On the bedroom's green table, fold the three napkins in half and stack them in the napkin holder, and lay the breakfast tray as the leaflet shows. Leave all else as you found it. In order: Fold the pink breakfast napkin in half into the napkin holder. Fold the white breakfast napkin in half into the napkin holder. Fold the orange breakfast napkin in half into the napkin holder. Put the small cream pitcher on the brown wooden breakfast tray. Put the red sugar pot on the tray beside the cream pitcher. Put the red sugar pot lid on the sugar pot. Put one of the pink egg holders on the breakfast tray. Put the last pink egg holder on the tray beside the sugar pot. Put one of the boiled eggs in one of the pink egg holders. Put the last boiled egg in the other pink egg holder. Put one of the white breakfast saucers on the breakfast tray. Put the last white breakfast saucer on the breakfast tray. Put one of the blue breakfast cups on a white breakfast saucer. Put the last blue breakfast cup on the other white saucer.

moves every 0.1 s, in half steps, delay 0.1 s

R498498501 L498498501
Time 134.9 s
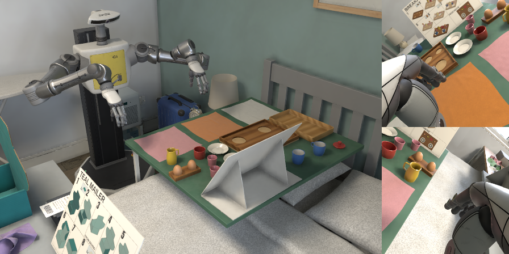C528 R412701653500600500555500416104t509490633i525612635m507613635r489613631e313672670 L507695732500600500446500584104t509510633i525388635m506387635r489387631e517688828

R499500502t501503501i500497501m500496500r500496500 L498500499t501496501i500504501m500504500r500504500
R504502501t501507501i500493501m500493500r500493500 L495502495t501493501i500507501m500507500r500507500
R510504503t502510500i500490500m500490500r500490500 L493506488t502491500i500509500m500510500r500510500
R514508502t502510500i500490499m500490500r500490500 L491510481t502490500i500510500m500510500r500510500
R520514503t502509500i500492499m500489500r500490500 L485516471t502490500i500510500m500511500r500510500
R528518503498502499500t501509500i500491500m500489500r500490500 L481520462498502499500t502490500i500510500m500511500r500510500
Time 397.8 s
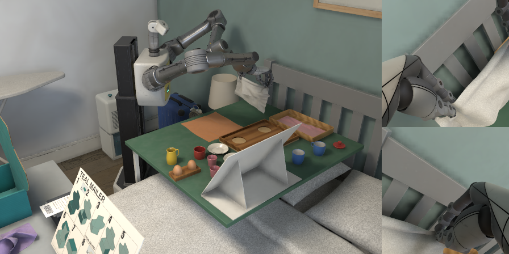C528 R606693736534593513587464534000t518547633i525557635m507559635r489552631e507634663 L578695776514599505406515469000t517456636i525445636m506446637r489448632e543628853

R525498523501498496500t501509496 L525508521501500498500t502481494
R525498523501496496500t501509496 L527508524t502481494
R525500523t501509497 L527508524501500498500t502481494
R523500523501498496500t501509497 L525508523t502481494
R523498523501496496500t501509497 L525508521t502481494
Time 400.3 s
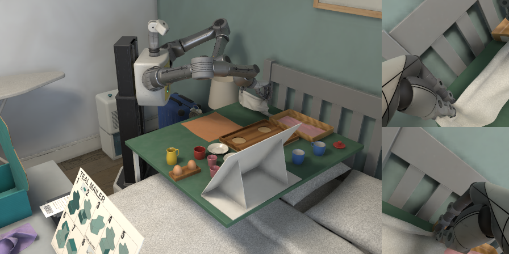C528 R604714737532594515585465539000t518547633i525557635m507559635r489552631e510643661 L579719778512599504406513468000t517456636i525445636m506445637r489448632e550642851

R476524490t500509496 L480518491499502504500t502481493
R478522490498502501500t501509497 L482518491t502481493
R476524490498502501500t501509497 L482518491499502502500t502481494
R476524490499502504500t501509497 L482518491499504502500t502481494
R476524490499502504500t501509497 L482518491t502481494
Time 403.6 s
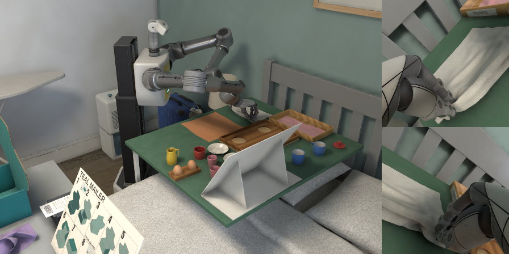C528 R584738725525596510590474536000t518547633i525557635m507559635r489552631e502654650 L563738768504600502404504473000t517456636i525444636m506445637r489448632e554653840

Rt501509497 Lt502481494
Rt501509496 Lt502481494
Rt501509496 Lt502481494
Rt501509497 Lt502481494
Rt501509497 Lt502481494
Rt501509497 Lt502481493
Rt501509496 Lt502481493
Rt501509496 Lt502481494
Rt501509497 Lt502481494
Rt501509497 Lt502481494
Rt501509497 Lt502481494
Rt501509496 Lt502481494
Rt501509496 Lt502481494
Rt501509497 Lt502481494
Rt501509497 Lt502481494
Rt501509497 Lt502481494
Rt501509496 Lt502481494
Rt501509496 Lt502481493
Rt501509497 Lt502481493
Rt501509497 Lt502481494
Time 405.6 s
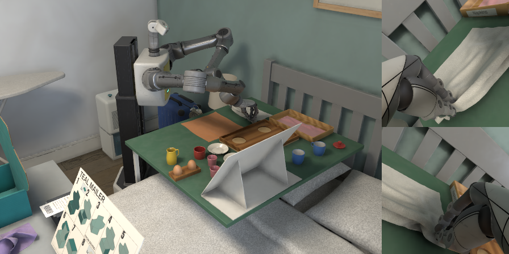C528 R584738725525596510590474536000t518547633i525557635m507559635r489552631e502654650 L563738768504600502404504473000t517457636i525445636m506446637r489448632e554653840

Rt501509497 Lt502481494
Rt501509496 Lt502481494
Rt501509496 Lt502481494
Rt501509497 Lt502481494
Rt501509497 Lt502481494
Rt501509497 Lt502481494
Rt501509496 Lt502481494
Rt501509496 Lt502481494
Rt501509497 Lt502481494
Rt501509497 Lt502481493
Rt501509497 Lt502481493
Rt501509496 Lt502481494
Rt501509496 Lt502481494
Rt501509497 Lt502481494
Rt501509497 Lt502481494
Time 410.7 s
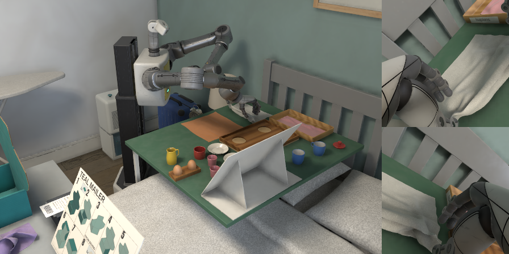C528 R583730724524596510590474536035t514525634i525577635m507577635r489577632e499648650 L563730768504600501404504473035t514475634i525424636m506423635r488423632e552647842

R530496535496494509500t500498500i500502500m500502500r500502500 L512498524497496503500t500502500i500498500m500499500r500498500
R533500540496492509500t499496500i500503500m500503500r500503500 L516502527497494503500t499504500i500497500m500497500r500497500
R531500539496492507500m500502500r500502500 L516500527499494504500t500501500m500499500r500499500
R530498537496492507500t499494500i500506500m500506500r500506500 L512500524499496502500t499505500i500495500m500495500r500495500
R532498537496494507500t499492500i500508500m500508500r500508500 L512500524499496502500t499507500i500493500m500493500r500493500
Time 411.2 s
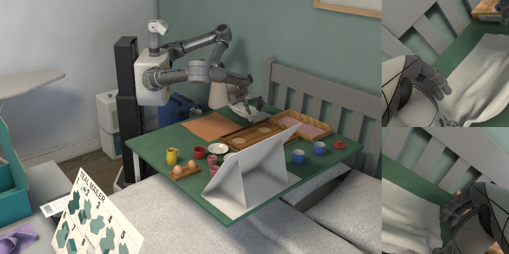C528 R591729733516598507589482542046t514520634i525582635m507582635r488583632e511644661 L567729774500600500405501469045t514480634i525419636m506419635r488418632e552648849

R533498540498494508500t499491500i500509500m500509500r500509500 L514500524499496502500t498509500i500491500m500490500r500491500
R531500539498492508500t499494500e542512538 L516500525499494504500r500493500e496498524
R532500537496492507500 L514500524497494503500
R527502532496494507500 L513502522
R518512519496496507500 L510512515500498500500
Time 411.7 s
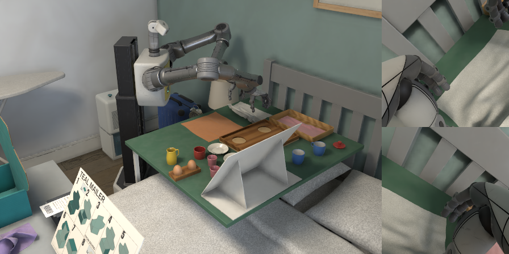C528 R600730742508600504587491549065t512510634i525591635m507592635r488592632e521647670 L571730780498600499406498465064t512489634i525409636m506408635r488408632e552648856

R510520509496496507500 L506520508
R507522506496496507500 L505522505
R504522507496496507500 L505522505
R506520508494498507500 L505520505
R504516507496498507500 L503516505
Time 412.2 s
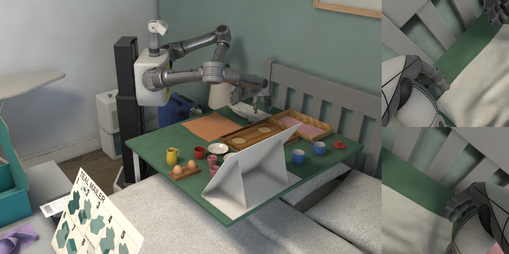C528 R602736745500600500585500552066t512510634i525592635m507592635r488592632e526653674 L573736782498600499407498464064t512489634i525409636m506408635r488408632e553653856

R501508502 L501508504
hold
R498498501
hold
L499500502
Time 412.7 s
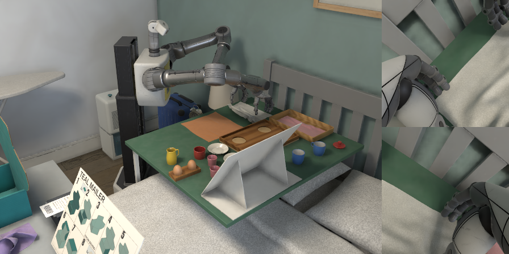C528 R603737745498600499585503553066t512510634i525592635m507592635r488592632e527654674 L574737782498600499407498464064t512489634i525409636m506408635r488408632e553654857

R498500501498502499500 L500502500
R498504501 L501504498499502502500
R498506501498502501500 L501506498
R498508501 L502508499497502503500
R498508501498504501500 L503508497
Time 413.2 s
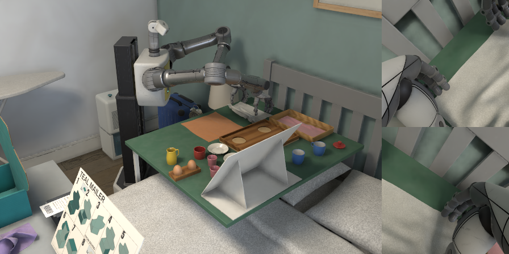C528 R603739745497600498586504551066t512510634i525592635m507592635r488592632e528654675 L574739781497600499406496466064t512489634i525409636m506408635r488408632e554655857

R498508501498504501500 L503508497499502502500
R499504502 L501506498499502502500
R497502503499502502500 L500502500
hold
R498498501
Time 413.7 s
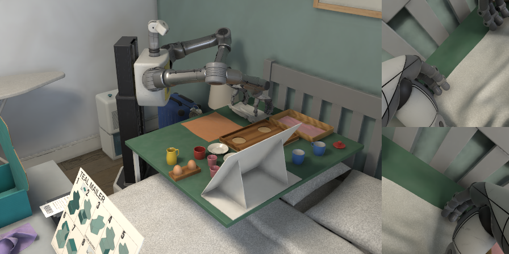C528 R603741745495600497587506549066t512510634i525592635m507592635r488592632e528654677 L575741781495600498406494467064t512489634i525409636m506408635r488408632e554656857

hold
hold
R498500501 L498500501
R498504501500498500500 L498504501
R498506501 L498504501500498500500
R498508499
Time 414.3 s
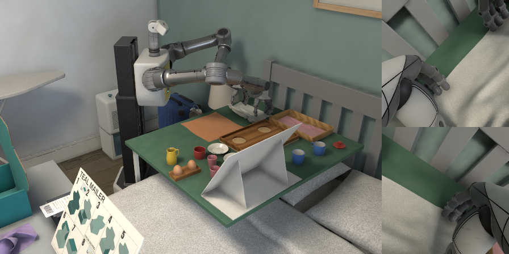C528 R603741745495600497587505550065t512510634i525591635m507592635r488592632e529654677 L575741781495600498406495466065t512489634i525409636m506408635r488408632e554657857

hold
R498506501i499501500 Li499499500
Rm499500501 L499502502
Lm500501500
Rm500501501
Ri500501501
R496506499i500500501m501500500r500497500 L498502501t500499500i500502500m500503501r500503500
R495506497t501510500i500495500m500497500r500494500 L496502501t500497500m500501500r500505500
R493506496t501523498i500487499m500493499r500493500 L494502500t501487499i500508500m500504500r500505500
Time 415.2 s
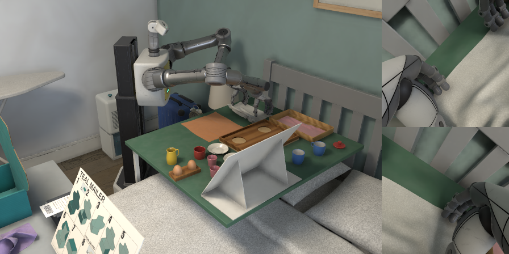C528 R603741745496600498587505550065t512510634i525591636m506591635r488591632e528655676 L575741781495600498406495466064t512489634i525409636m507408635r488409632e554657856

R491506496t503536492i499478497m500489498 L492502498t500500499i500502500m500503500r500501500
R489504495t503537488i498474495m500484497r500495500 L490502497t500500499i500504500m500505500r500503500
R489504495t497485502i500502500m500500501r500499500 L488502497t500501500i500504500
R501494502501500498500t495473506i501514502 L499498502500500500500
Ri502517503m500508503 L503498503m500505500
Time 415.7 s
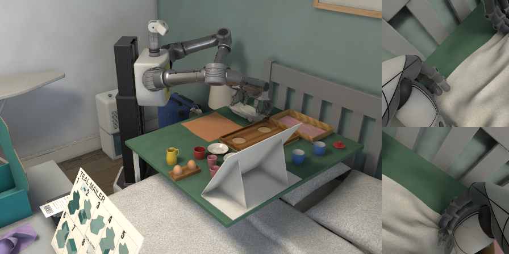C528 R601742744496600497587505550025t516535631i524573634m506579634r488584632e528654676 L574741780496600498406495466056t513484634i525413636m507411635r488415632e554657856

Lt500496500i500502500m500501500r500502500
Ri500501500m500501500 Lt501482497i499510498m500505499r500505500
Lt503469492i499518496m499509498
Rt500501501m500499500r500499500 Lt499503500i501500500m499500500r500501500
R494502498499500502500t500501500m501500500r500498500 L494500500i501493502m500500501
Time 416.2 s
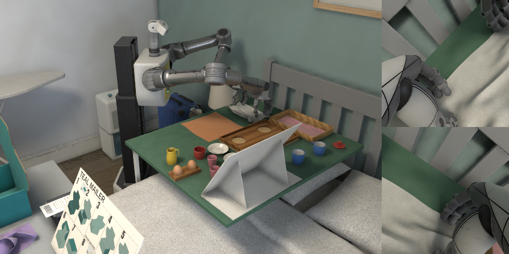C528 R602741745496600498587504550051t513518634i525585635m506584635r488584632e528654676 L574741781495600498406495466021t517461630i524429633m506420634r488419632e554657856

R488504497499500504500t501509499i500495499m500498499r500495500 L486500496499502502500t497515504i501493502m500502501r500501500
R485504494t500502500i500498500m500498500r500498500 L485500496
R487504495t500502500i500495500m500495500r500498500 L488502497t500492500i499505500m500500499r500504500
R491504496 Lt501484497i499511498m500501499r500505500
Rm500495500 L496502501t501485497m500502500r500505500
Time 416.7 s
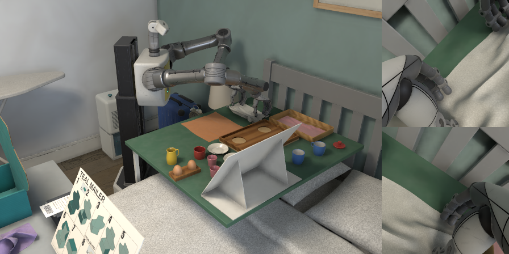C528 R601741744496600498586505550045t514522634i525583635m507583635r489581632e527654675 L572741780495600498406495467038t515474634i525420636m506420634r489421632e554657855

Rt500508499i500495500m500498500r500497500 Lt500493499i500506499r500504500
Rt502521495i499488498m500496499 Lt499501501r500503500
Rt500498500i500499500m500499500r500500499 Lt499504501i500499501r500503500
Ri500498500r500502500 Lt499504501m500502500r500503500
Rm500501501 Lt499504501i500499501
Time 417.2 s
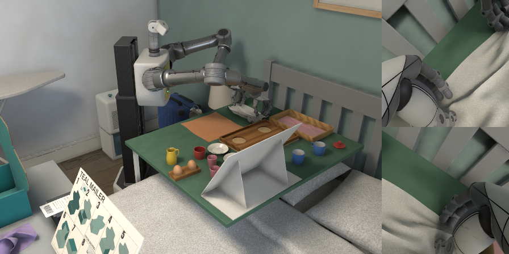C528 R600741744495600498587505550032t515530632i525579635m507578635r489579631e527654674 L572741780495600498406494467025t516466633i525429635m506421635r489428632e554657855

Ri500500501
Lr500501500
Rr500499500
R496502501t500501500 L500496500500498500500
R496500501501502498500t500499501i500499500 L499490502t500501500
R498498501501502496500t500503501i500496500m500496500r500496500 L499484502501498498500t499502500i500499500r500499500
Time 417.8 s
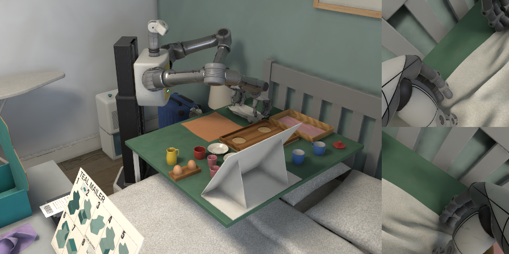C528 R600741744495600498587505550040t514522634i525579636m507579635r489579632e527654674 L572741780495600498406494466028t515469634i525428635m506423635r489430632e554657855

Rt500502500i500497500m500499500r500495500 L499482502501498496500m500501501r500498500
Rt501508499i500495499m500497499r500493500 L498486499501498496500t499506501i500495500m500499501r500493500
Rt501503500i500497500m500497500r500498500 L492492498r500493500
Rt501504500i500495500m500495500r500496500 L488496497501500498500t499505500i500496500r500494500
Rt500503500i500495500m500495500r500496500 L486496496t500501500r500498500
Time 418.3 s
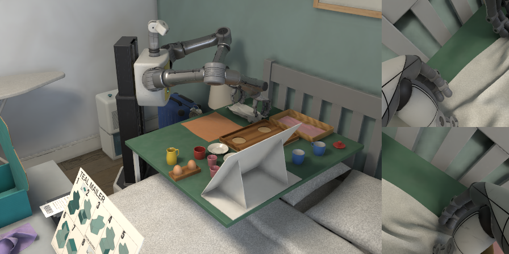C528 R600741744497600498587504549031t515528634i525574635m507575635r489573632e527653674 L572738780497600498407497465036t514475635i525423635m506422636r489423632e554655854

Rt501506500i500494500m500495500r500494500 L487496495501500498500t500502500i500498500m500499500r500498500
Rt501504500i500495500m500495500r500494500 L487498495501500498500t500501500i500499500r500499500
Rt501503500i500495500m500495500r500494500 L487498495501500498500t500503500i500497500m500497500r500497500
Rt501503500i500494500m500495500r500494500 L488498497501500496500t499506500i500495500m500494500r500494500
Rt501504500i500494500m500495500r500494500 L492500498t499509500i500492500m500491500r500492500
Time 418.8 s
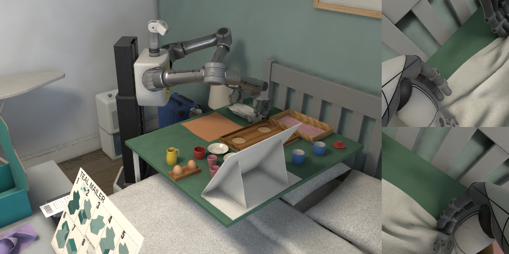C528 R600741744497600498587504549017t516533634i525566636m507567635r489564632e527653674 L569738778499600499407499465042t514478634i525420635m506420636r488419632e554655852

Ri500494500m500495500r500494500 L494504498t498510500i500490500m500490500r500490500
Rt501504500i500494500m500495500r500494500 L496506501t498510500i500489500m500490500r500490500
Ri500494500m500495500r500494499 L498508501
Rt501504500i500493499m500495500r500494499 L499508502
Rt501504501i500493499m500495500 L499508502
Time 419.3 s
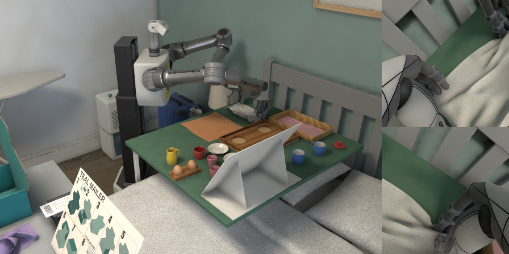C528 R600741744497600498587504549003t517539634i525557636m507559635r489554631e527653674 L568739778500600499406500465070t512492634i525406636m506406636r488406632e555656851

Rm500495500r500498500 L498506501
Rt501506500m500494500
Rt501506499m500497499
Rt501511497i498495498m500497498
Rt502517495i497492497m499495497 Lt500502500i500498500m500498500r500498500
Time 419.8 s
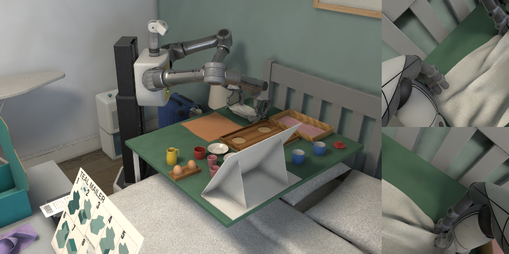C528 R600741744497600498587504549000t517540636i525552635m507555636r489551631e527653674 L568741778500600499406500465071t511493634i525405635m506406636r488405632e555657851

R498500501t502520493i497491496m499494497 L501496502501498498500t500503500i500497500m500497500r500496500
Rt502520493i497491496 L505492503502496499500t500502500i500498500m500498500r500498500
Rt502519493 L508488502502496501500t500503500i500498500m500497500r500497500
Rt502519493 L508488502500496500500
Rt502519494 L508492502500496500500
Rt502519494 L508496502500496500500
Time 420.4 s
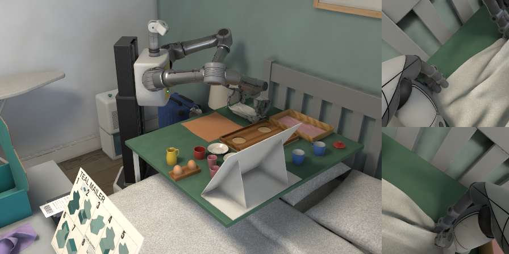C528 R600741744497600498587504549000t517541635i525554636m506554636r489551631e527653674 L570739778500600500408500462078t511496634i525402636m506401636r488401632e554655850

Rt502519494 L508498502
Rt502519494 L508500502500498500500
Rt502519494 L506502502
Rt502518494 L499506502
Rt502518494 L498508501501500498500e502502494
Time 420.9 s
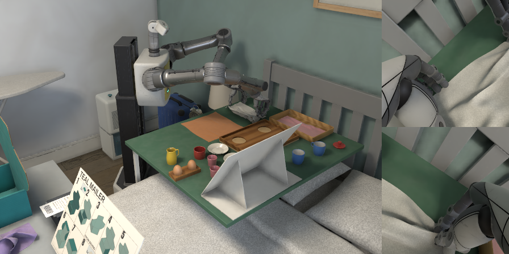C528 R600741744497600498587504549000t517542636i525554636m506555636r489551631e526653674 L572739778500600501408500460079t511497634i525402636m506401636r488401632e555656850

Rt502518494 L498508501
Rt502518494 L499504502
Rt502518494
Rt502518494
Rt502518494
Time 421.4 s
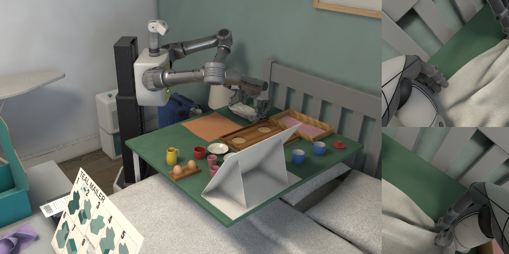C528 R600741744497600498587504549000t517541636i525554636m506555636r489551631e527653674 L572741778501600501408501460079t511497634i525402636m506401636r488401632e555656850

Rt502518494
Rt502518494 L498502499
Rt502518494 L498506499498500499500
Rt502518494
Rt502518494
Rt502518494 L498500501i500501500m500501500r500501500
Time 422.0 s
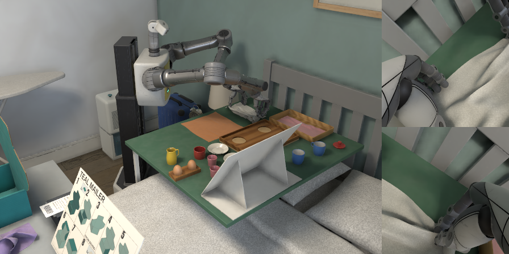C528 R600741744497600498587504549000t517542636i525554636m506555636r489551631e527653674 L572742778501600500409501460079t511497634i525402636m506401636r488401632e555657850

Rt502518494 L498502501t500491500i500506500m500503499r500504500
Rt502518494 L498502501t500483500i500510500m500505499r500506500
Rt502518494 L498502501t501481499i499511500m500507499r500506500
Rt502518494 Lt500487499m500506500r500506500
Rt502518494 L499504502t500493499i500504500m500506500r500508500
Rt502518494 Lt499499500i500501500m500503501r500505500
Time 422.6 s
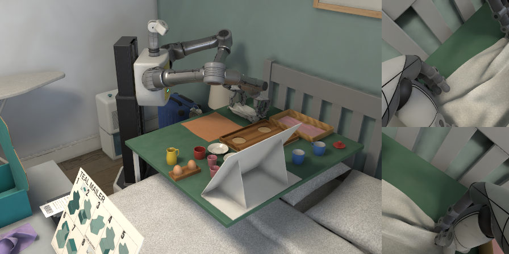C528 R600741744497600498587504549000t517542636i525554636m506555636r489551631e527653674 L572742778501600500408500460055t513482634i524414636m506409635r488409632e555657850

Rt502518494 L496504501499500502500t499501500i501500500m500503501
Rt502518494 L494502500t499506500i501496500m500498500r500496500
Rt502518494 L492504500t499505500i501498500m501500500r500498500
Rt502518494 L490504497t499505500i500497500m500499500r500497499
Rt502518494 L490502497t500501500i500499500m500503500r500500499
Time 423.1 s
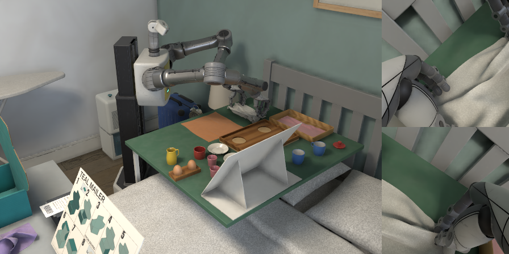C528 R600741744497600498587504549000t517542636i525554636m506555636r489551631e527653674 L571742778500600500409500460061t512486634i525411635m507408635r488410632e555657849

Rt502518494 L492502498
Rt502518494 L492504498t500497500m500501500r500502500
Rt502518494 L490504497t501484498i500509499m500504499r500503500
Rt502518494 L490502497t502470494i499517498m500509499
Rt502518494 L492502498t504459488i499524496m499514498r500503500
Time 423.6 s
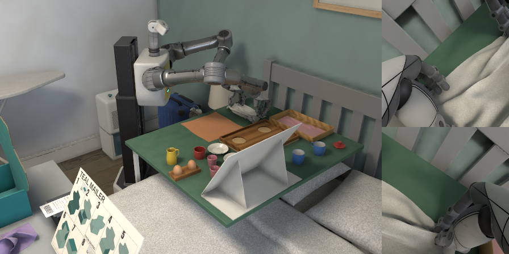C528 R600741744497600498587504549000t517542636i525554636m506555636r489551631e527653674 L570742777500600500408500460052t514479633i525413635m507409635r488412631e555657848

Rt502518494 L492502498t503469489i499522495m499514498r500506500
Rt502518494 L492502500499500502500t499489497i499512498m500511499r500509500
Rt502518494 L496502501t497506504i500502501m500507500r500510500
Rt502518494 Lt496511506i500499502m500503501r500510500
Rt502518494 Lt497511506r500508500
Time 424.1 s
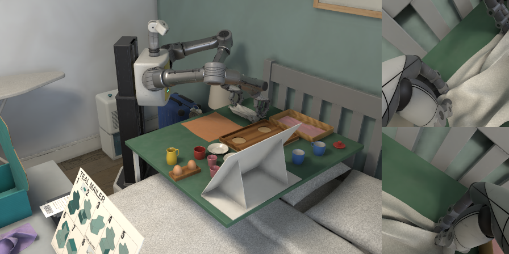C528 R600741744497600498587504549000t517542636i525554636m506555636r489551631e527653674 L569742777500600500408500460005t519451627i524435633m506424633r488423631e555658848

Rt502518494 Lt497509504i501497502m500502502
Rt502518494 Lt498506502i501497501r500503500
Rt502518494 Lt499505501i501497501r500502500
Rt502518494 Lr500502500
Rt502518494 Lt499503501i500498501
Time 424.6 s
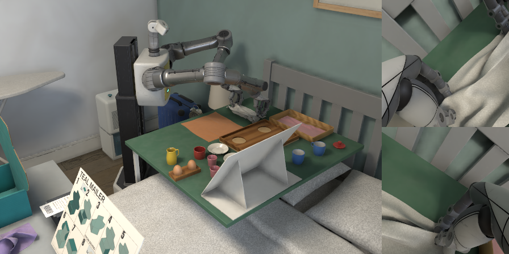C528 R600741744497600498587504549000t517542636i525554636m506555636r489551631e527653674 L569742777500600500408500460020t516465633i525431634m506425635r488432631e555658848

Rt502518494
Rt502518494 L499498502500500500500t499503501i500497501r500499500
Rt502518494 L501496502t499506501i500494501m500499501r500495501
Rt502518494 L501496504t499506500i500496500m500501500r500494500
Rt502518494 L501492504t499506500i500497500r500495500
Rt502518494 L499492502498500499500m500501500
